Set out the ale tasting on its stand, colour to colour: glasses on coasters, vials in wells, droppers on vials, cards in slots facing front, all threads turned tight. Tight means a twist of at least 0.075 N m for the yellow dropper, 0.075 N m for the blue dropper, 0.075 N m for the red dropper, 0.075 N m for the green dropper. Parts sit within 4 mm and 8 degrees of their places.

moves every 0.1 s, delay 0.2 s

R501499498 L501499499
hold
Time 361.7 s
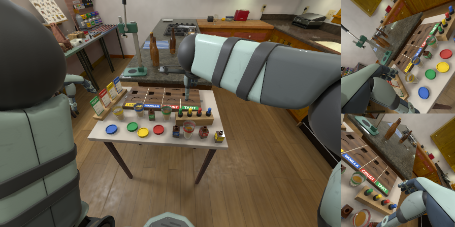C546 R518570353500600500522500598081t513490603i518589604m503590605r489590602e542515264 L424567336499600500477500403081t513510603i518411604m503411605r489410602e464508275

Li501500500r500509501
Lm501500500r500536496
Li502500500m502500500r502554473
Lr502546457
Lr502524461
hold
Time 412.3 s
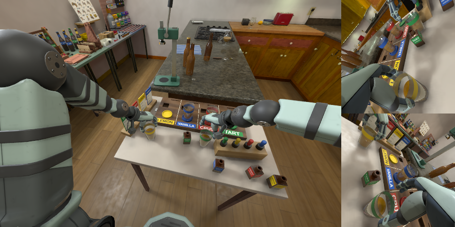C546 R543613337499600500455499589073t512497605i520582606m505582605r491534555e596535266 L472622347500600500420500441052t513493605i521427605m506428605r492466550e446519294

hold
L501499499
hold
Li498510499r500499499
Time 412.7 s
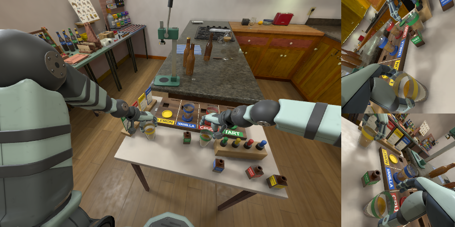C546 R543613337499600500455499589073t512497605i520582606m505582605r491534555e596535266 L472622347500600500420500441052t513493605i521427605m506428605r492465548e446519294

hold
hold
L500492500
L502484503
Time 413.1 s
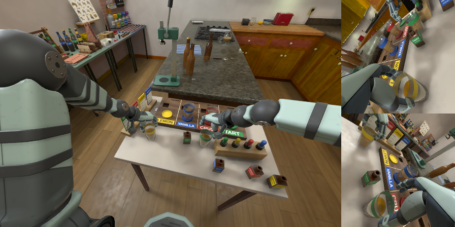C546 R543613337499600500455499589073t512497605i520582606m505582605r491534555e596535266 L473622347500600500420500441052t513493605i520428605m506428605r491464547e446519294

L508475512
L515472523
L522474535
L526481541
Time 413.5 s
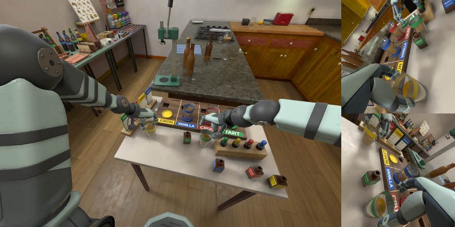C546 R543613337499600500455499589073t512497605i520582606m505582605r491534555e596535266 L475615351500600500420500441052t513493605i520428605m506428605r492464547e448517292

L528487545
L528490545
L526495542
L523499537
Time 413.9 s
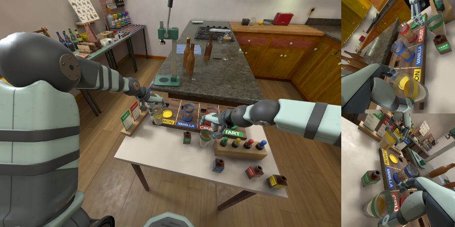C546 R543613337499600500455499589073t512497605i520582606m505582605r491534555e596535266 L485608368499600499419499441052t513493605i520428605m505428605r492464547e452524299

L516505525
L508509512
L502507503
hold
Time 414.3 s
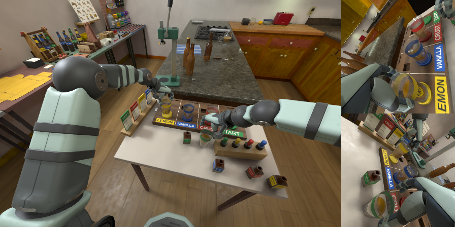C546 R543613336499600500455499589073t512497605i520582606m505582605r491534555e596535266 L493609381499600499419499441052t513493605i520428605m505428605r492464547e455533306

hold
hold
L499501499501499500500
L499504499t500487499i500507500m500506499
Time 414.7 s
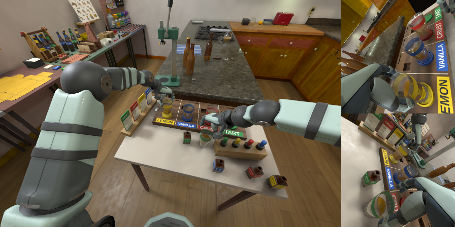C546 R543613336499600500455499589073t512497605i520582606m505582605r491534555e596535266 L494611382499600500419499441052t513493605i520428605m505428605r492464547e456535307

L500505498t500496500i500502500m500502500
L500505498t500501500i500499500m500499500
L500503498
L499501499i500499500m500499500
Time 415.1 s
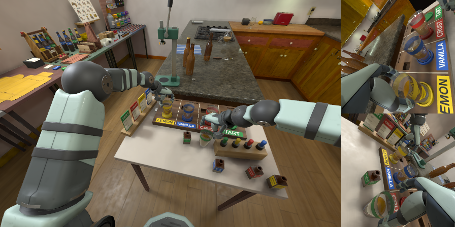C546 R543613336499600500455499589073t512497605i520582606m505582605r491534555e596535266 L494613382499600501420499440054t513494605i520427605m505428605r492464547e456535307

Lt500501500i500499500m500499500
Lt500503500i500497500m500497500
Lt500507500i500494500m500494500r500501502
Lr500501504
